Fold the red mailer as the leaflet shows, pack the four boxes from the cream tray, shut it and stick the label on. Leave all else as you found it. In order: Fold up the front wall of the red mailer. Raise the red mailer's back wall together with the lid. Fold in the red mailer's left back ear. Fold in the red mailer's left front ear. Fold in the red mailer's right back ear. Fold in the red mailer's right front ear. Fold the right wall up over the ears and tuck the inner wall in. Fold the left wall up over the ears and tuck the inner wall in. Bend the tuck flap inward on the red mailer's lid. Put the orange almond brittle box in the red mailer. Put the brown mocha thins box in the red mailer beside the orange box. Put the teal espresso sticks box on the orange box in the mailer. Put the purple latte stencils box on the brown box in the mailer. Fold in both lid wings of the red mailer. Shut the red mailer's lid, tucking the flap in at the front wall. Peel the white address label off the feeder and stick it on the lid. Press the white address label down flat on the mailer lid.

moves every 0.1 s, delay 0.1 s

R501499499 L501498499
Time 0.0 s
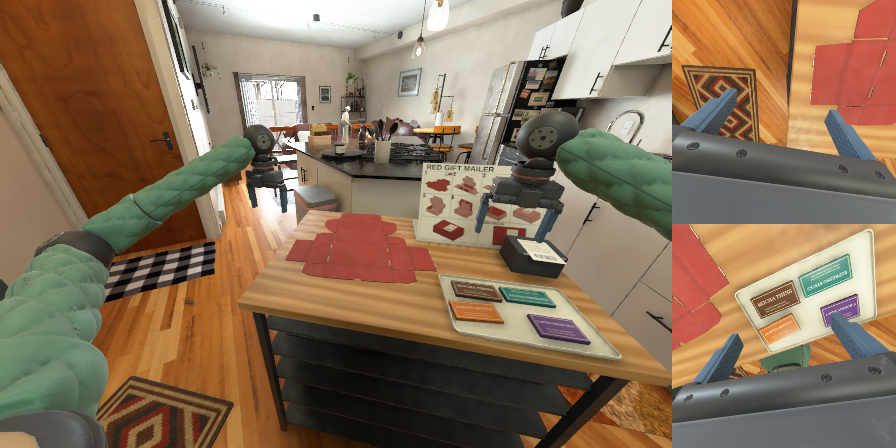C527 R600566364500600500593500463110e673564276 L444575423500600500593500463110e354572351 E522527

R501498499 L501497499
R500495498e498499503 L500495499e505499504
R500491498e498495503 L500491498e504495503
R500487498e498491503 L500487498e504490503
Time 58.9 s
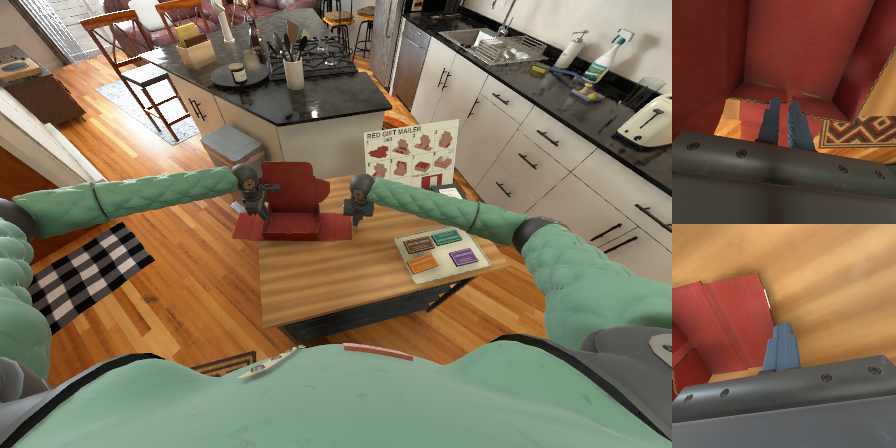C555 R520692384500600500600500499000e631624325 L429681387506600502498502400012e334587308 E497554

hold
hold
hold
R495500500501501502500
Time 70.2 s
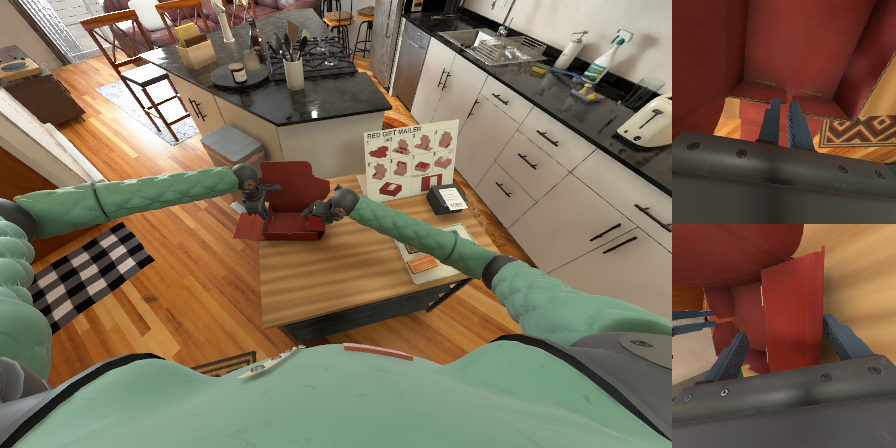C555 R478678383447579531584551515092e619648310 L429681387506600502498502400011e334587308 E497554

R496507505507504486500
R494508505508507481492
R494508506508509480500e466502519
R495509505507509481493e467501518
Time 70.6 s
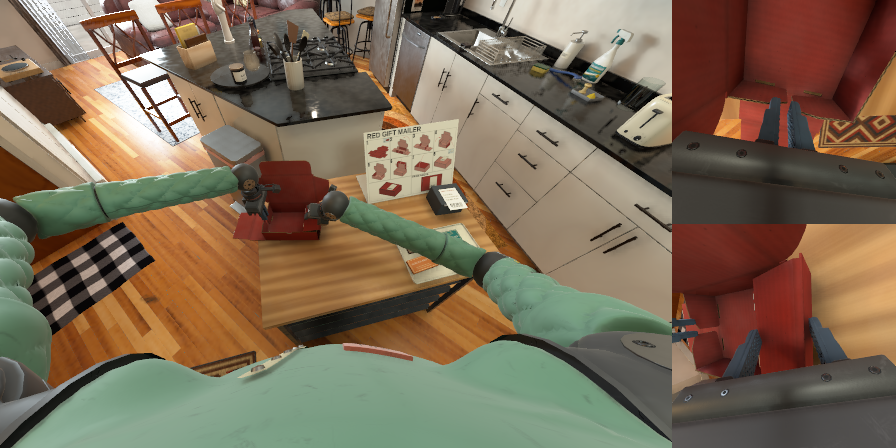C555 R478681386469585543595529512060e608649315 L429681387506600502498502400011e334587309 E497554

R497510505507508484500e471502514
R498510504507507487490e476504509
R501510504507506490500e482503506
R501510503508504492490
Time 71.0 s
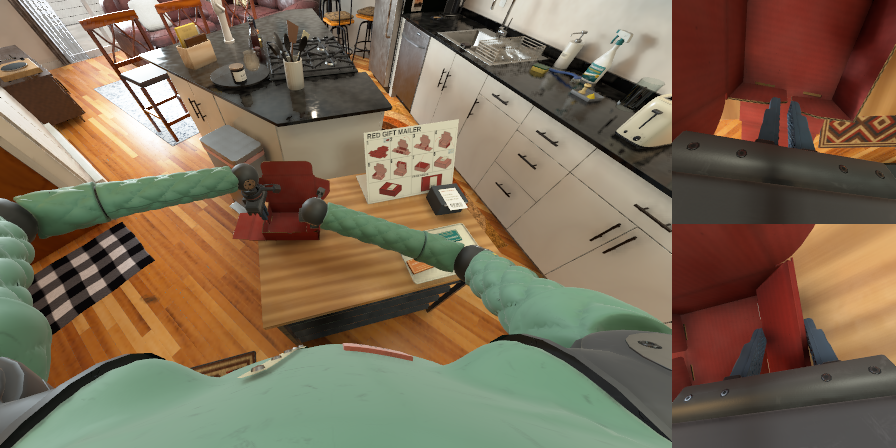C555 R478684387493585552600507502047e601650319 L429681387506600502498502400011e334587309 E497554

R502512503507503495500
R502513503506501498496 L500516495498500501503
R502510502504501499500 L500515495
R503506501502501499487 L500514495497500501504
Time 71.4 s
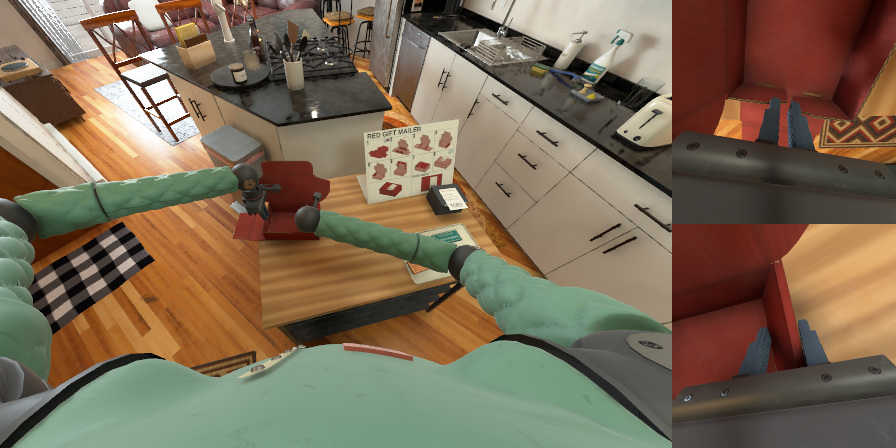C555 R479687389502580560600499498035e598650319 L429681387506600502498502400012e334587309 E497554

R505501500 L500513495
R505500500500500501490 L501512495498500501506
R506499500500499503490 L501511495
R504499499500498504493 L501510495498500500506
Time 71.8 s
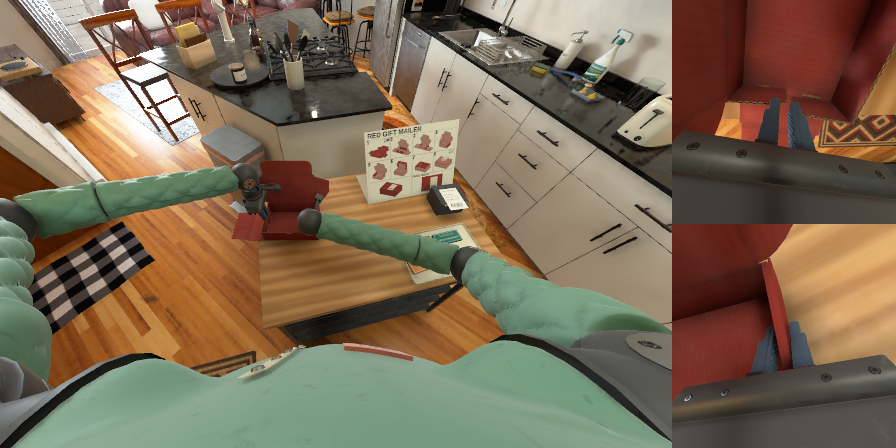C555 R481689389502579561600500498014e600651318 L429680387506600501498502400013e334587308 E497554

R505498499500497503493 L501509496
R505498499500498503495 L501509496499500501505
R505497499500500500495 L500508496
R505497499500503498495 L500507496
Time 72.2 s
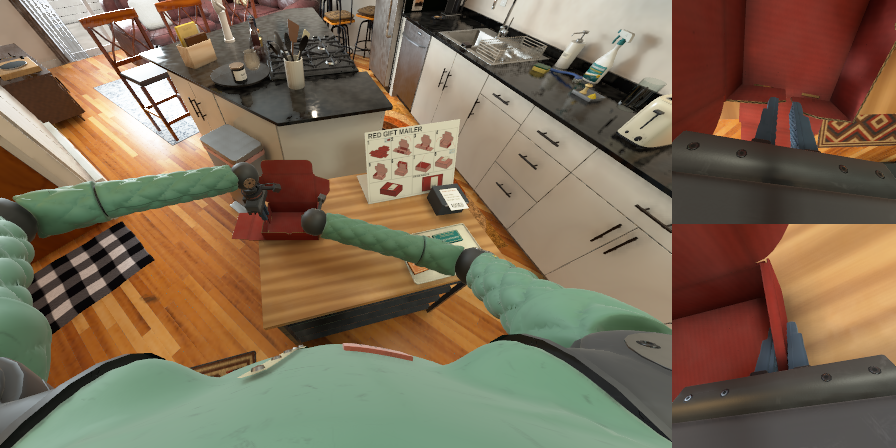C555 R482689388498579561600502500009e604650316 L430680386506600501497501400016e335586308 E497554

R503497499500503498500
hold
hold
hold
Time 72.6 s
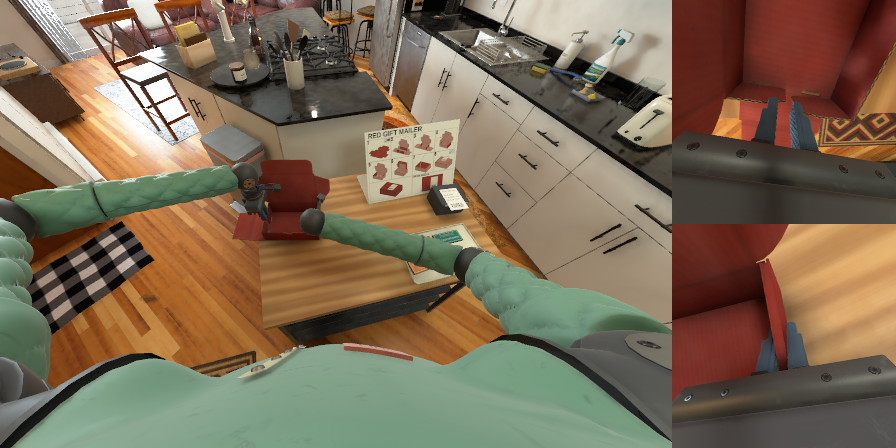C555 R483688388501579561600499499009e603650317 L430680386506600501497501400017e335586308 E497554

R503502500500502500509e498499502
R502505500
R502506500
R501508500
R501510500500501500509 L501508497
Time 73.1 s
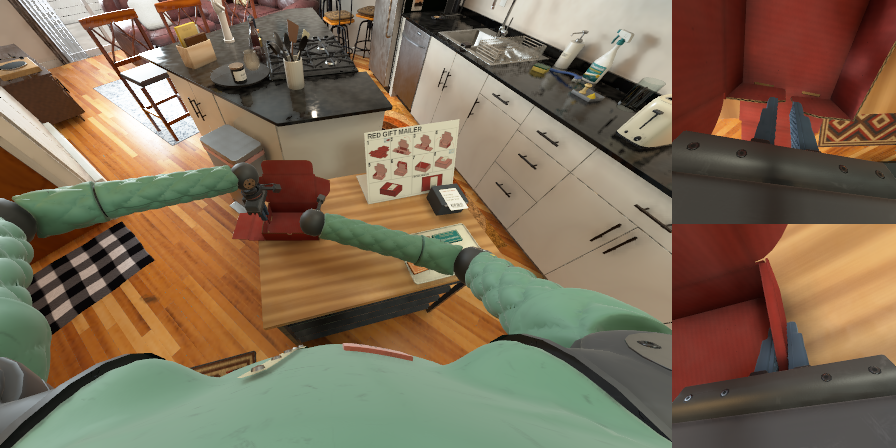C555 R482689388501579561600500498010e602650317 L429680386506600501497501400017e334586308 E497554

R501511500
R501508500501501499500
hold
hold
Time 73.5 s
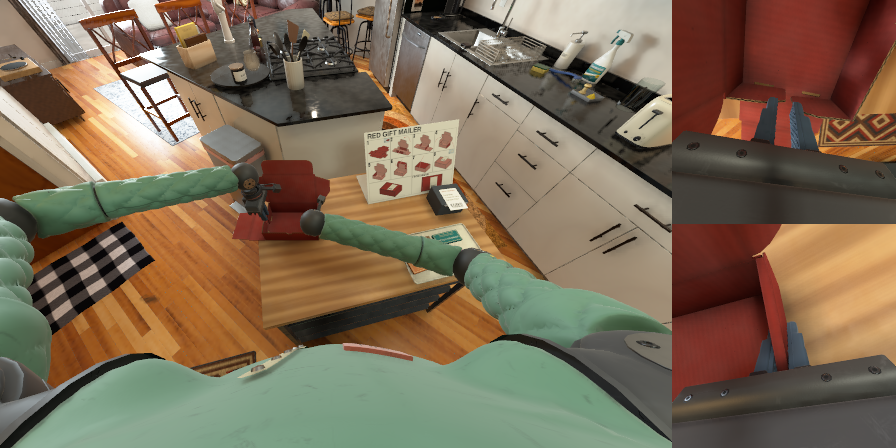C555 R482691389501580560600500498010e601651317 L429680386506600501497501400017e334586308 E497554

hold
hold
hold
hold
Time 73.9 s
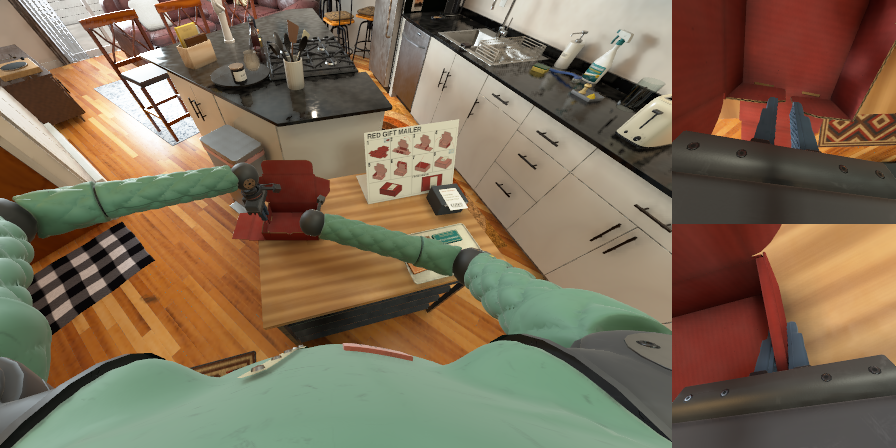C555 R482691389501580560600500498010e601651317 L429680387506600501497501400017e334586308 E497554

hold
R501506501502501499490 L500497497
L498487497498497501497
L489483497499489503500
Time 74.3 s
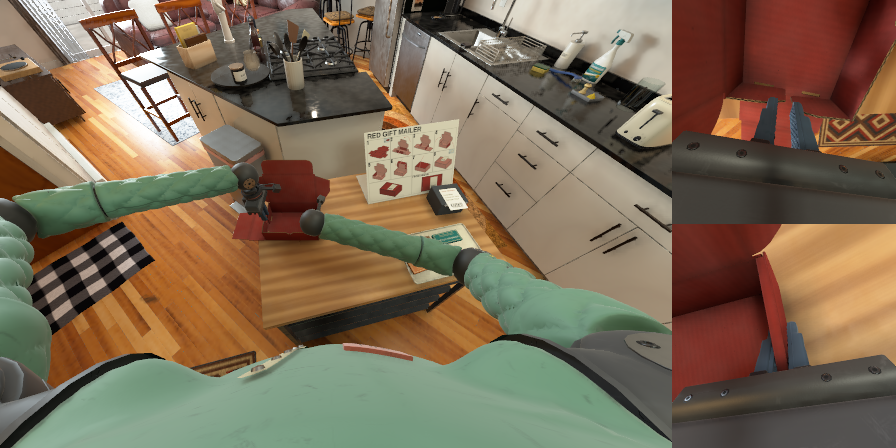C555 R482691388501580560600500498010e601651317 L429679386505600501497501400020e334586308 E497554

R501506500 L479485498500484504513
L474491498502491504500
L476498499503502503538
L481508499503509502500e495497494
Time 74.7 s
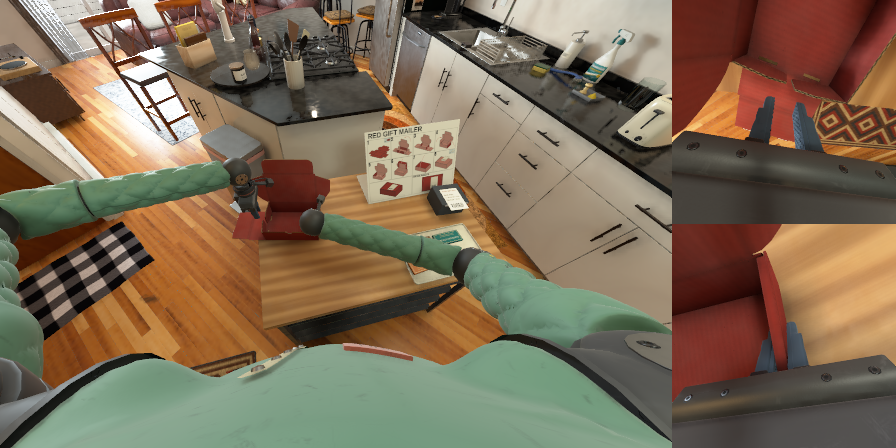C555 R482691388501580559600500498009e602651317 L422675385501600501512501401034e331583304 E497554

L488516499503511501504
L501524500502507500500
L513528499501503500500
L526520499
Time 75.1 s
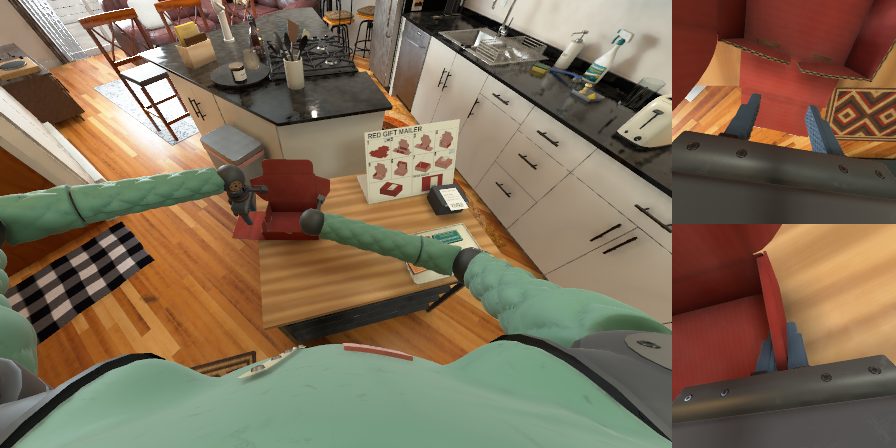C555 R482691388501580559600500498009e602651317 L418682385500600505500505400057e331585303 E497554

L534509499500500500508
L536501499
L536500499500500500518e520509522
L531499499e518506520
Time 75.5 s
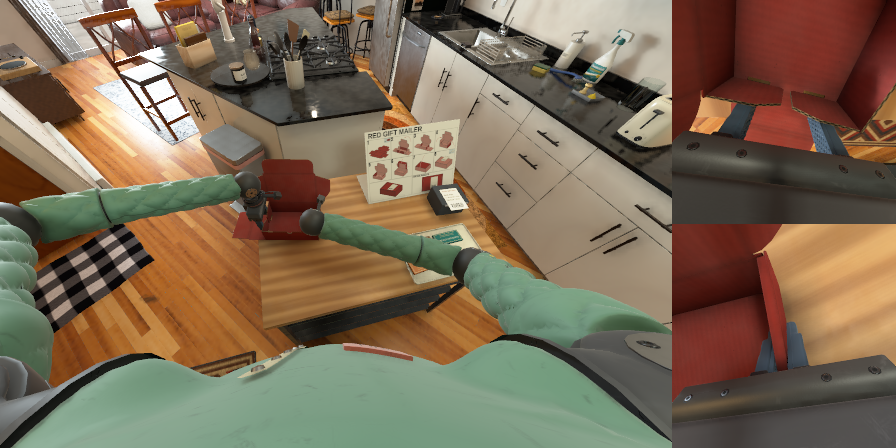C555 R482691388501580559600499498009e602651317 L429687385500600505500505400065e336589308 E497554

L526499499500500500525
L519499498
L516499498
L511499498
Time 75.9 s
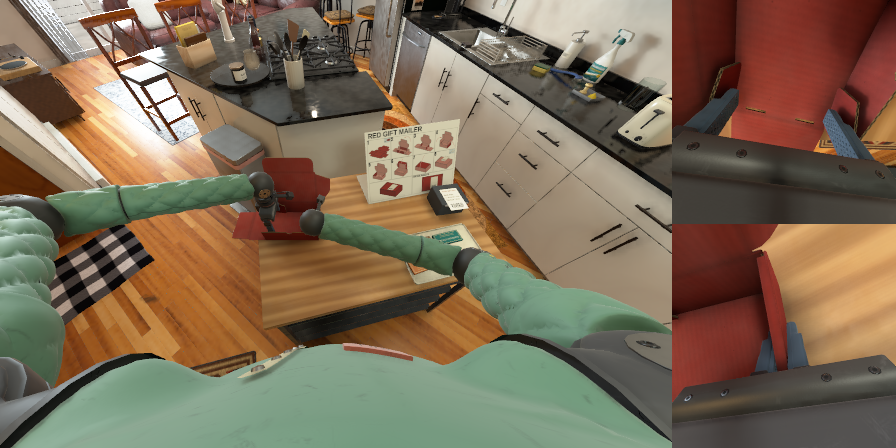C555 R482691388501580559600500499009e602651316 L439687385500600505500505400106e341591313 E497554

L506499498500500500490
L499499498500500500490
L492499498500500500490
L480499499500500500490
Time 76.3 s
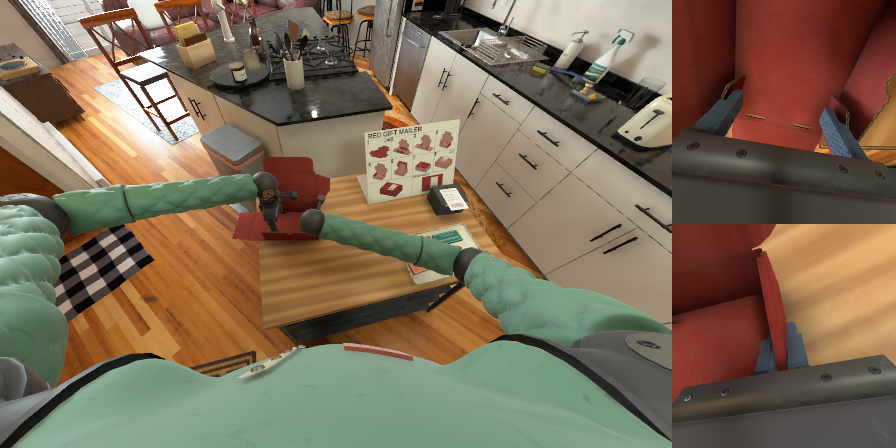C555 R482691388501581559600500499009e602651316 L441687385500600505499505400096e342592314 E497554

L472498500500500500490
L462497500500500500460
L455496500500498500490
L455495499500492500463e482489480
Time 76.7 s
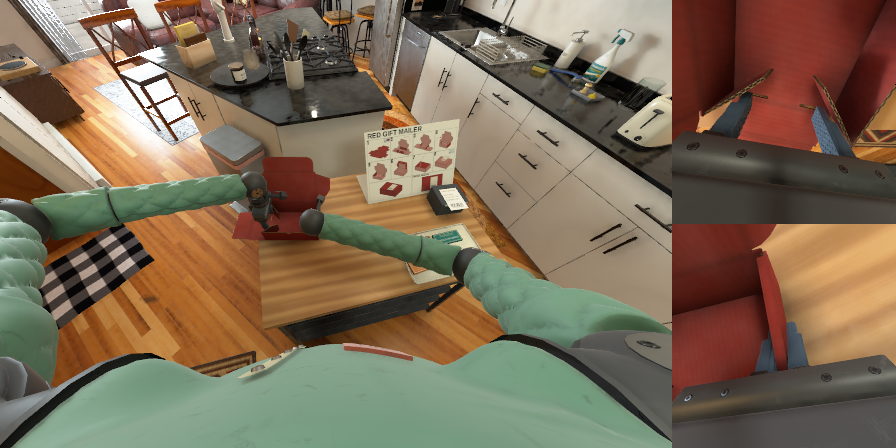C555 R482691388501581559600499498009e601651317 L430686385500600505499505400064e336589308 E497554

L461495499500485500477e486491484
L472496499499476499500e491497488
L478497499499469499460e495502491
L481497500499466500500e497503493
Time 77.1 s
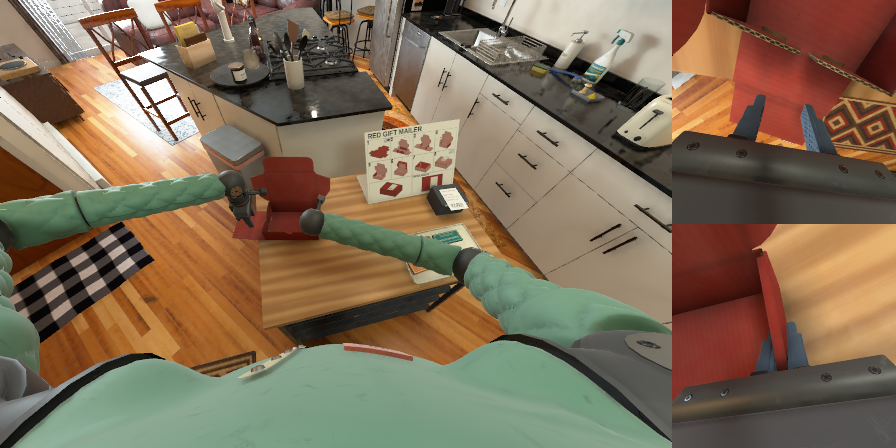C555 R482691388501581559600499498009e602651317 L413685385500600504520504402035e329585300 E497554

L481498499499465500495e497503493
L481498499499465499500e497503493
L481498498499465499497e497503493
L481497498499465499500e497502493
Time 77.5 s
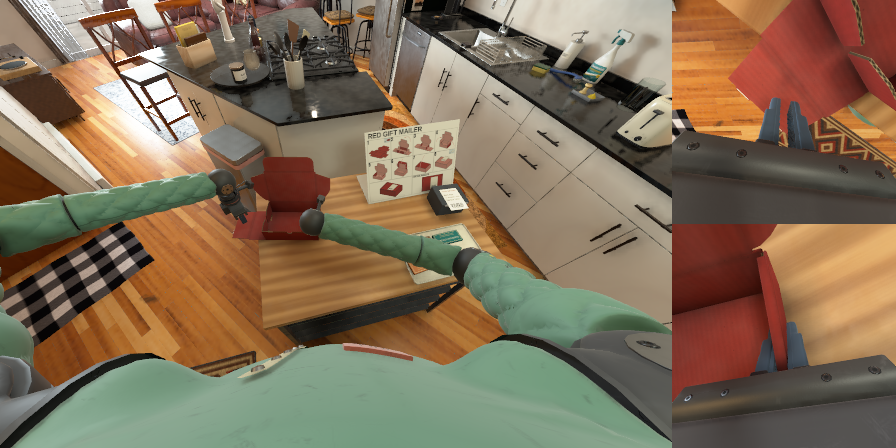C555 R482691388501581559600499498009e602651317 L404685385499600502569502428006e326586294 E497554

L482497499499465499494
L482499499499465500500
L483503499499467500500
L485513500500470502500
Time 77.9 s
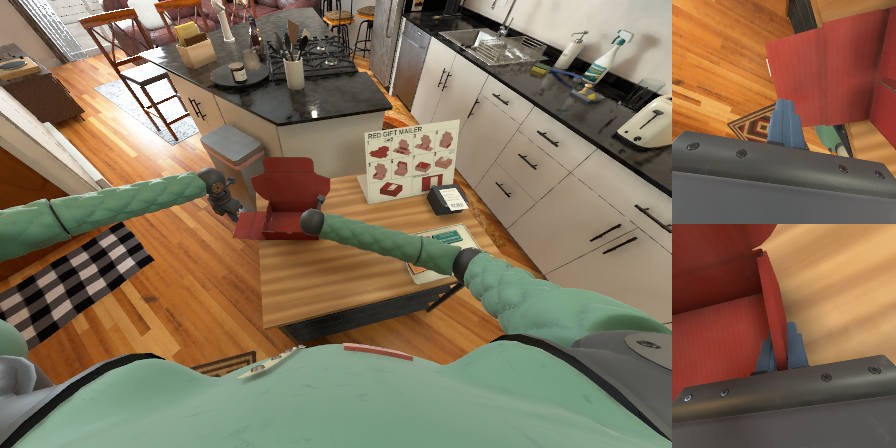C555 R483691388501581559600499498009e602651317 L397684385500600501593501464000e324586291 E497554

L489519502500475503500
L494514501500485503500
L498505500
hold
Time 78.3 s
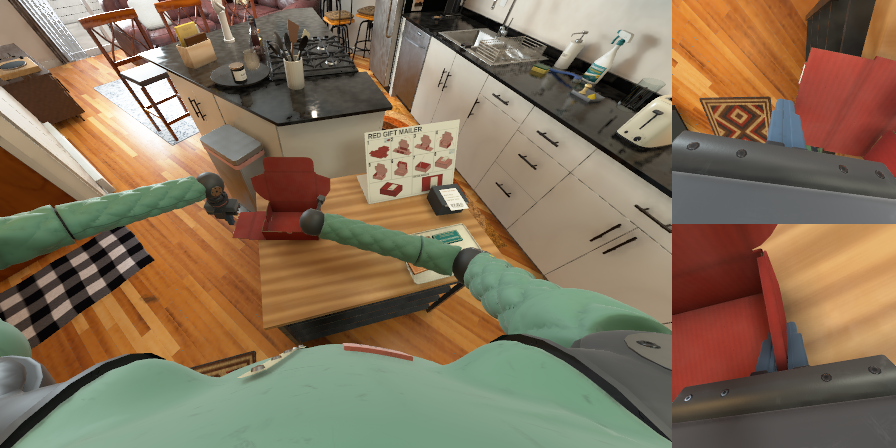C555 R483691388502581559600499498009e602651317 L392691385497600499600503499000e325589290 E497554

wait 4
L501498499
hold
hold
hold
L500510501e505504507
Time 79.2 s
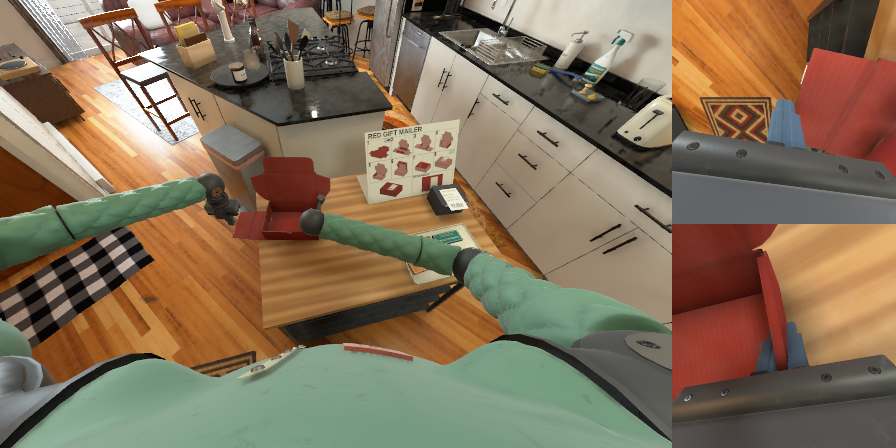C555 R483691388502580559600499498009e602651317 L392691385496600500600504499000e325589290 E497554

L500520503501501499500
L505516502
L509502499501500498500
L509489498502500494500
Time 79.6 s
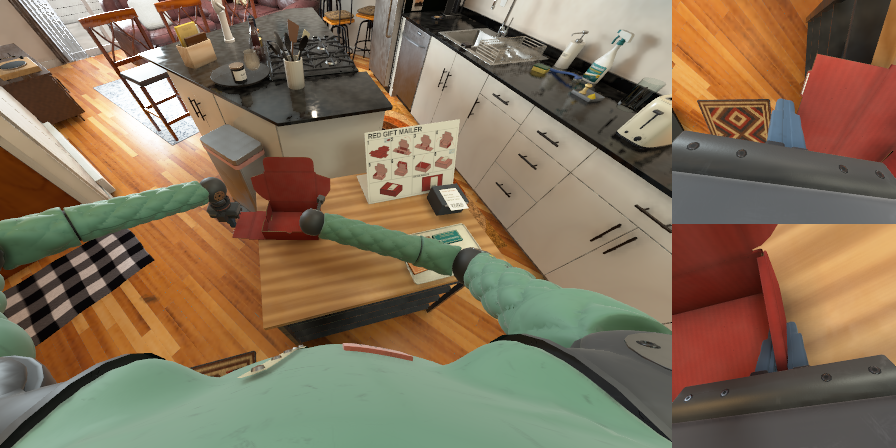C555 R483691388502581559600499498009e602651317 L393697386497600500600503498000e326591291 E497554

L506483497504500490500
L507479497504501487500
L509478497504501487500
L513474498504501484500
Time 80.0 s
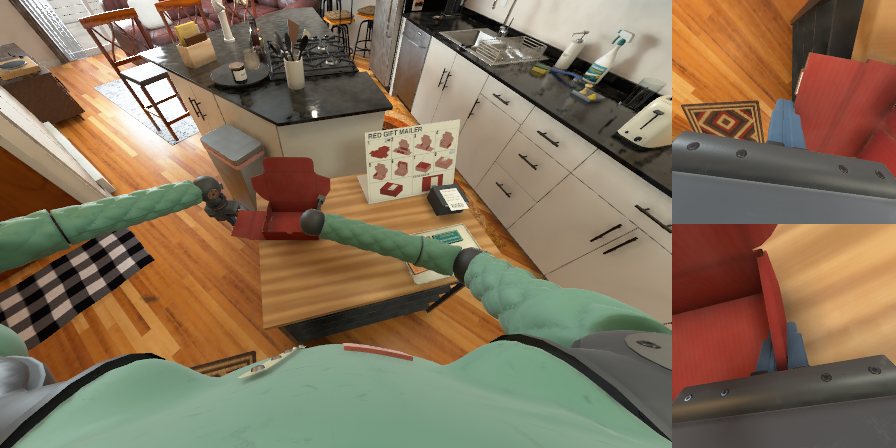C555 R483691388501580559600499499009e602651317 L395692386509599504600491498000e323589286 E497554

L517472497505502480516
L521472496506503477500
L523475495507503476540
R502506500503502500500 L524480495507503481500e496501488
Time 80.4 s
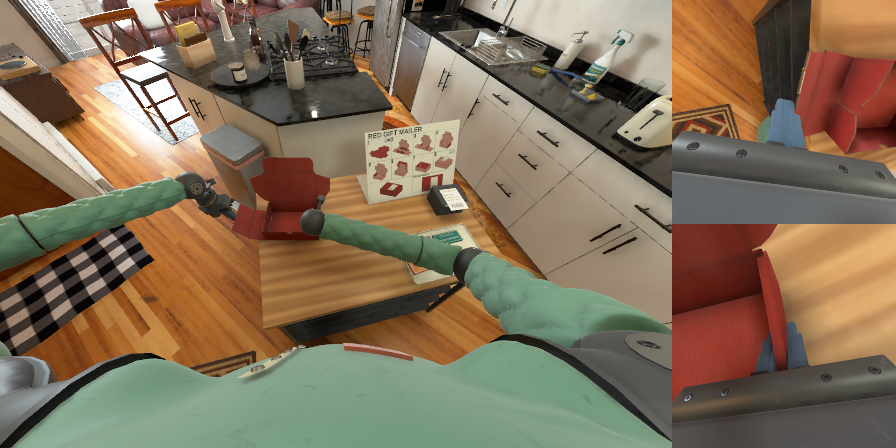C555 R483691388501580559600500499009e602650317 L401681385535593511594465494000e319586278 E497554

L522487496507502487500e499502495
L516492497
L507497498
hold
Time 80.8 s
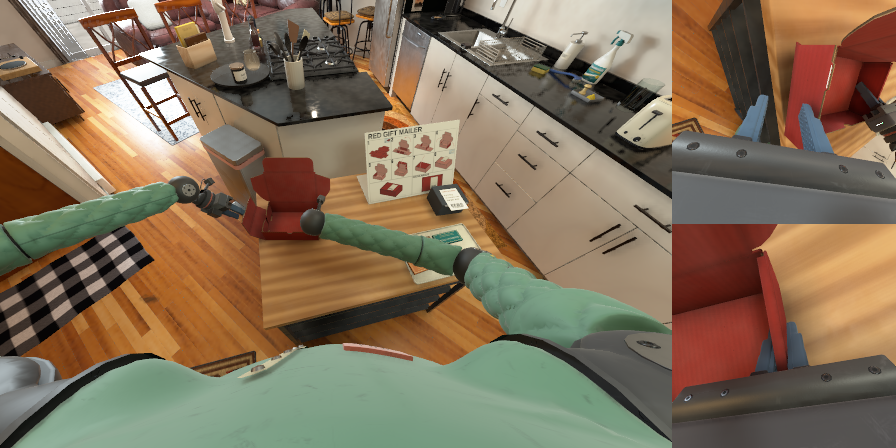C555 R483691388501580559600500499009e603651317 L408675384553583517585448488040e317586274 E497554

hold
L512501498502501498522
L524502498503502496528
L531505498504502494500
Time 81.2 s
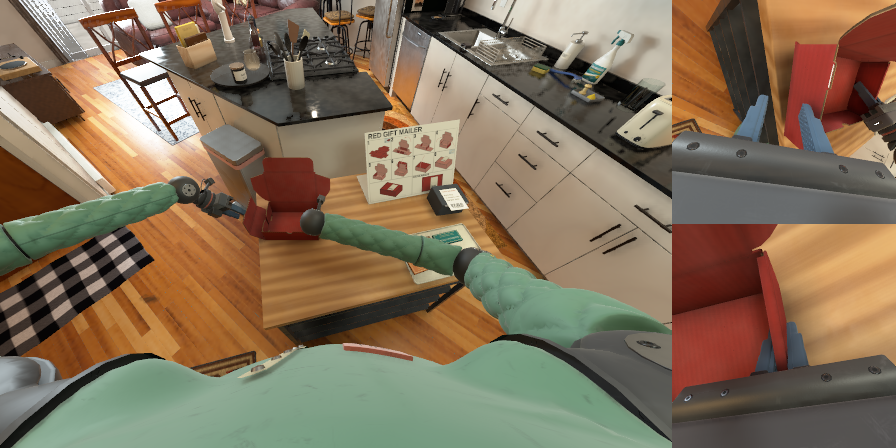C555 R483691388501580559600500499009e602651317 L410675384554582518584447487040e317586274 E497554

L531507499503502493513
L530508500504502494500
L530506501505501496491
L529504502506500502500
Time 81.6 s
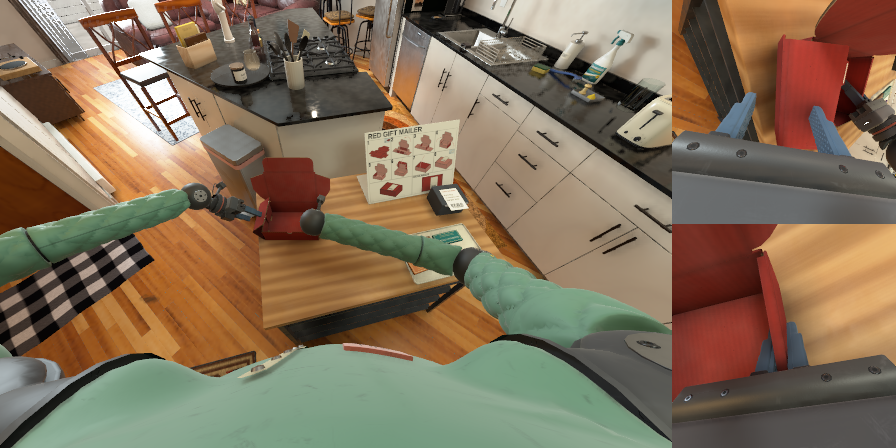C555 R483691388501580559600500499009e602651317 L422678384562576520578440482061e320592276 E497554

L527502503507498508504
L524500504508496513500
L520501503508494516500
L513502504508492518500e511509517
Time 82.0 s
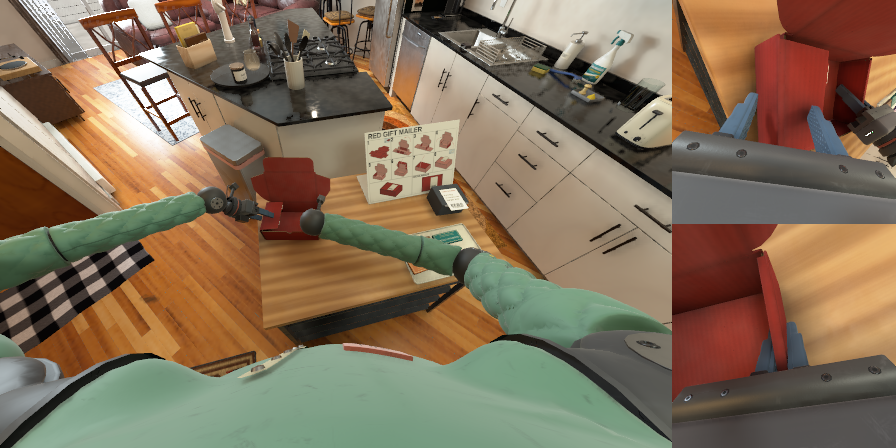C555 R483691388501580559600500498009e602651317 L433679386555578529584449479063e323595281 E497554

L508504504509490520497e513514516
L503506504509490520500
L501508504508490519500
L498509504507491516494
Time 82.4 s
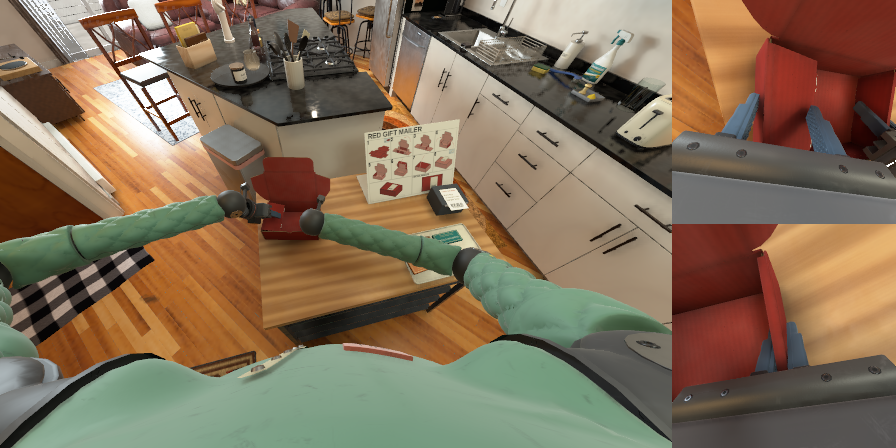C555 R482691388501580559600500498009e602651317 L436681387528585544596475486060e327600286 E497554

L498509504508492513486
L497510504508493511500
L498512504507495508490
L496512504506497504492
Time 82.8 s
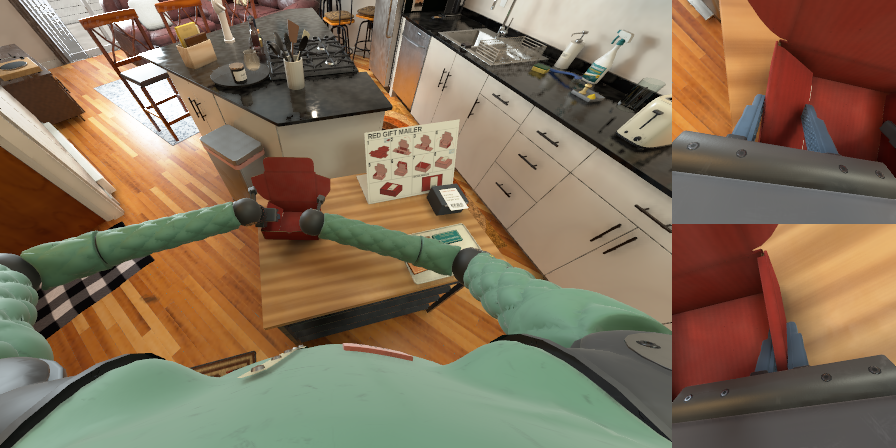C555 R482691388502581559600499498009e601651317 L435684389506583556600496496047e332607289 E497554

L498513502505499501497
L497510502503499501500
L497505500501499501485
L496501500500500500500
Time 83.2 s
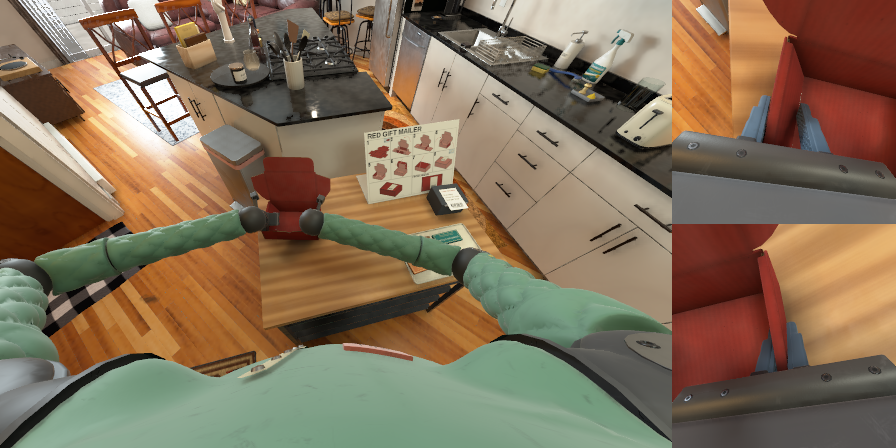C555 R482691388502581559600499498009e601651317 L433688391500579562600500499035e333611287 E497554

L496500499500501499490
L495500499499502499490
L495500499499503498490
L496500499499503498490
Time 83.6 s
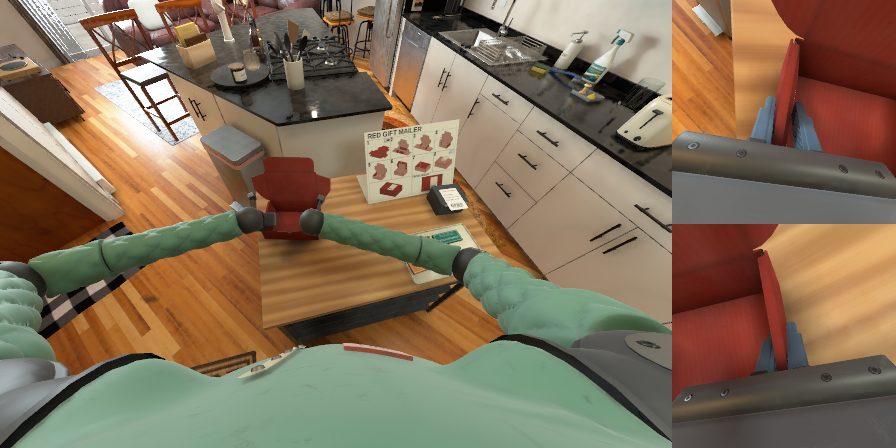C555 R482691388502581559600499498009e601651317 L431688391504578562600497497021e331610285 E497554

L496500499500503499491
L497500499500500502492
L498499500500496506493e506502510
L499499500500497506494
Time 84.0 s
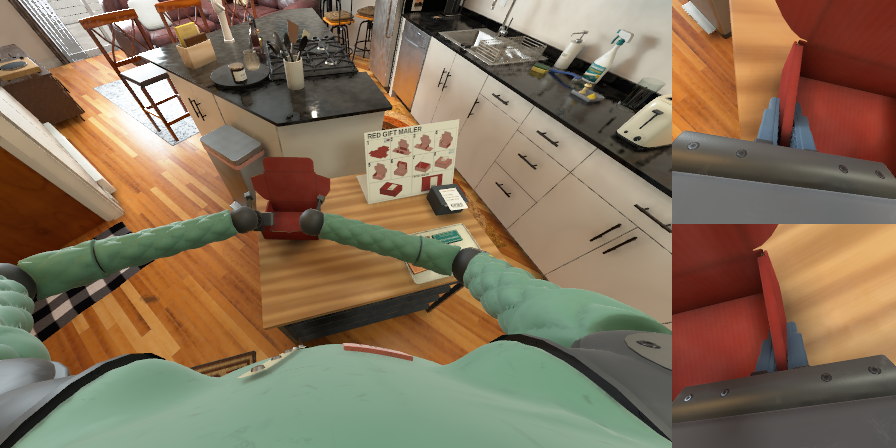C555 R482691388502580559600499498009e601651317 L430688391507578562600495495012e330609284 E497554

L500499500499499503495
L500500499499500500495
hold
hold
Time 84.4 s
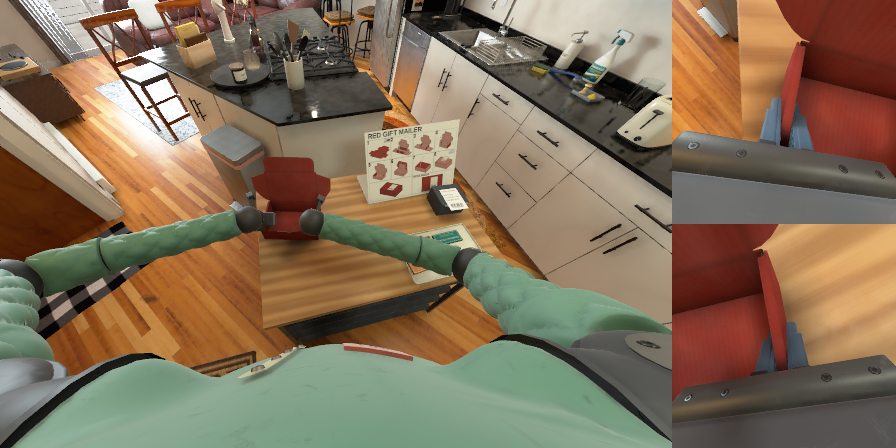C555 R482691388502580559600499498009e601651317 L430688391501578562600500498009e331609286 E497554

L500502499499500500509
L500505499
L500509499
L500510499499500501500
L500511499
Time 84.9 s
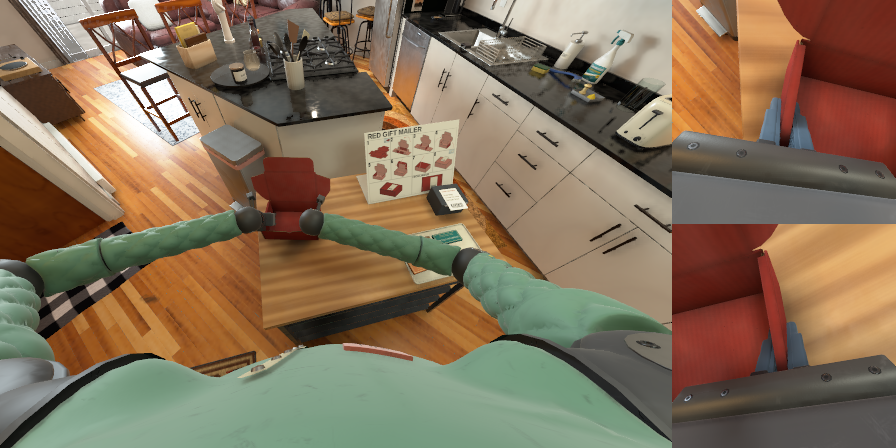C555 R482691389502581559600500498009e601651317 L430689391502579562600500498010e331609286 E497554

L500510499
L499509499500499500509
hold
hold
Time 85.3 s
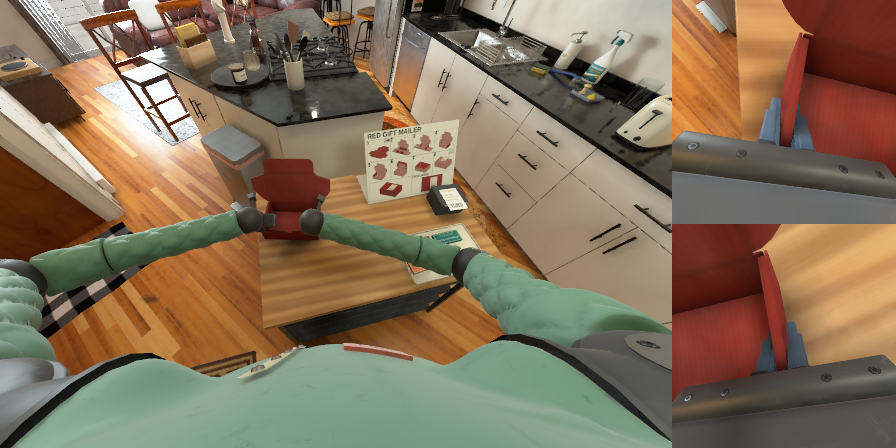C555 R482691389502581559600500498009e601651317 L430691391501580560600500498010e332610287 E497554

hold
R506503499 L504504499502500500490
R511501498 L509502498
R520500497 L518501497
R525500496e522495495 L523501495
